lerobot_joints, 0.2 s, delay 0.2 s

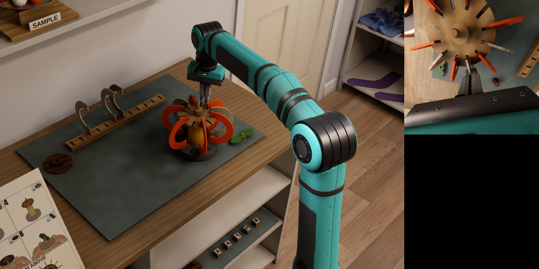R joints 9 6 91 1 83 44, 710 -96 155, -1 2 -100, 80 60 0, 3. Base. Camera -365 741 1176, 60 -46 -65, -59 -81 3
{"j1.pos": 8.7, "j2.pos": 5.9, "j3.pos": 91.4, "j4.pos": 1.1, "j5.pos": 83.3, "j6.pos": 43.9, "grip.pos": 3, "forward.pos": 0.0, "left.pos": 0.0, "turn_left.pos": 0.0}

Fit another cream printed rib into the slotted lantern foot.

{"j1.pos": 8.8, "j2.pos": 5.9, "j3.pos": 91.8, "j4.pos": 1.1, "j5.pos": 82.9, "j6.pos": 43.8, "grip.pos": 17, "forward.pos": -0.1, "left.pos": 0.0, "turn_left.pos": 0.0}
